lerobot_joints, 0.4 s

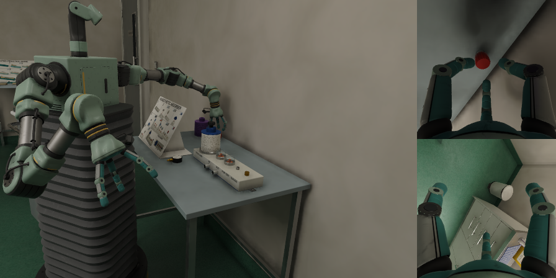R joints 28 34 1 124 102 -152 118, 504 -349 190, 53 0 -85, 70 -56 44, 142, tips 0 -82 147, 71 41 147, -71 41 147. L joints 82 81 -108 55 -99 66 67, 380 764 80, 15 18 -97, -35 93 11, 50, tips 0 33 146, 28 -16 146, -28 -16 146. Torso joints 404. Base. Camera 951 -920 547, -34 89 -29, 93 37 5
{"right_j1.pos": 28.4, "right_j2.pos": 34.2, "right_j3.pos": 0.6, "right_j4.pos": 124.0, "right_j5.pos": 101.6, "right_j6.pos": -152.0, "right_j7.pos": 117.7, "right_grip.pos": 100, "right_thumb_x.pos": 0.0, "right_thumb_y.pos": -81.9, "right_thumb_z.pos": 146.7, "right_index_x.pos": 70.7, "right_index_y.pos": 40.8, "right_index_z.pos": 146.7, "right_middle_x.pos": -70.7, "right_middle_y.pos": 40.8, "right_middle_z.pos": 146.7, "left_j1.pos": 81.9, "left_j2.pos": 80.7, "left_j3.pos": -107.6, "left_j4.pos": 55.1, "left_j5.pos": -99.5, "left_j6.pos": 65.6, "left_j7.pos": 66.7, "left_grip.pos": 35, "left_thumb_x.pos": 0.0, "left_thumb_y.pos": 33.4, "left_thumb_z.pos": 146.5, "left_index_x.pos": 28.4, "left_index_y.pos": -16.3, "left_index_z.pos": 146.5, "left_middle_x.pos": -28.4, "left_middle_y.pos": -16.4, "left_middle_z.pos": 146.1, "t1.pos": 404.1, "forward.pos": 0.0, "left.pos": 0.0, "turn_left.pos": 0.0}

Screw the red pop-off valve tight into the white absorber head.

{"right_j1.pos": 28.4, "right_j2.pos": 34.2, "right_j3.pos": 0.6, "right_j4.pos": 124.0, "right_j5.pos": 101.6, "right_j6.pos": -152.0, "right_j7.pos": 117.7, "right_grip.pos": 100, "right_thumb_x.pos": 0.0, "right_thumb_y.pos": -81.8, "right_thumb_z.pos": 146.7, "right_index_x.pos": 70.7, "right_index_y.pos": 40.8, "right_index_z.pos": 146.8, "right_middle_x.pos": -70.7, "right_middle_y.pos": 40.8, "right_middle_z.pos": 146.8, "left_j1.pos": 81.1, "left_j2.pos": 80.4, "left_j3.pos": -107.7, "left_j4.pos": 55.3, "left_j5.pos": -99.0, "left_j6.pos": 64.6, "left_j7.pos": 67.5, "left_grip.pos": 35, "left_thumb_x.pos": 0.0, "left_thumb_y.pos": 33.4, "left_thumb_z.pos": 146.4, "left_index_x.pos": 29.1, "left_index_y.pos": -16.6, "left_index_z.pos": 146.4, "left_middle_x.pos": -28.6, "left_middle_y.pos": -16.6, "left_middle_z.pos": 146.1, "t1.pos": 404.1, "forward.pos": 0.1, "left.pos": 0.0, "turn_left.pos": 0.0}
